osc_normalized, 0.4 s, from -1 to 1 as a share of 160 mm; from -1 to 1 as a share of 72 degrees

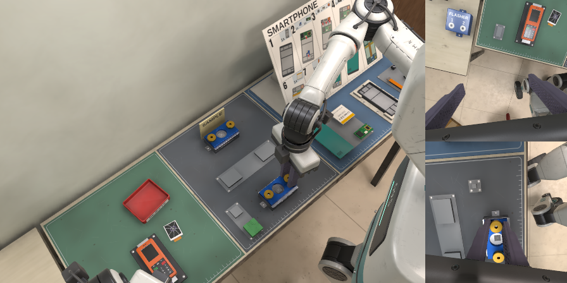R 355 -96 852, 0 0 -100, -82 57 0, 24. L 421 390 1035, 0 0 -100, 0 -100 0, 128. Base. Camera 246 396 1743, 32 -47 -83, -87 -48 -6

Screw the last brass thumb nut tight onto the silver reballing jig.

[0.000, 0.000, 0.000, 0.000, 0.000, -0.654, 1.00, 0.000, 0.000, 0.000, 0.000, 0.000, 0.000, -1.00, 0.000, 0.000, 0.000]
